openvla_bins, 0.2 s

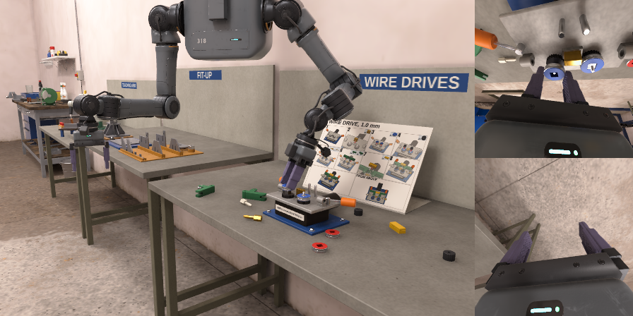R -504 28 1340, 1 99 17, -92 7 -39, 94. L 157 77 1195, -38 92 9, 25 20 -95, 39. Base. Camera 442, -1 -98 -21

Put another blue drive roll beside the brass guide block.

128 128 128 128 128 128 255 128 131 129 127 129 129 0 128 128 128
